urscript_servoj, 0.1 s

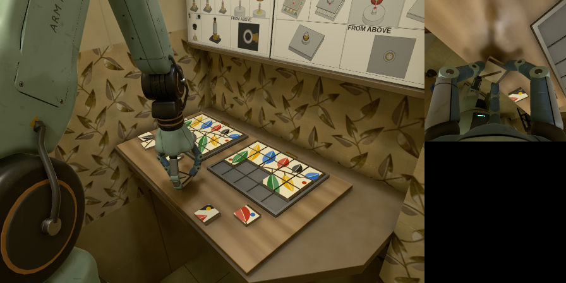R joints -18 26 126 -6 21 114, 354 126 853, 1 1 -100, 1 -100 -1, 45, tips 0 -30 146, 27 14 146, -28 16 146. Torso joints 276. Base. Camera -68 -288 1294, 70 50 -51, 54 -84 -9
servoj([-0.3187, 0.4517, 2.1916, -0.1108, 0.3578, 1.9842])
rq_move(173)
set_thumb([0.000, -0.030, 0.146])
set_index([0.027, 0.014, 0.146])
set_middle([-0.028, 0.016, 0.146])
set_torso([0.276])
set_base([0.000, 0.000, 0.0000])

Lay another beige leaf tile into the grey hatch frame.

servoj([-0.2871, 0.4485, 2.1632, -0.0748, 0.3708, 1.5435])
rq_move(200)
set_thumb([0.000, -0.021, 0.143])
set_index([0.012, 0.007, 0.141])
set_middle([-0.013, 0.007, 0.140])
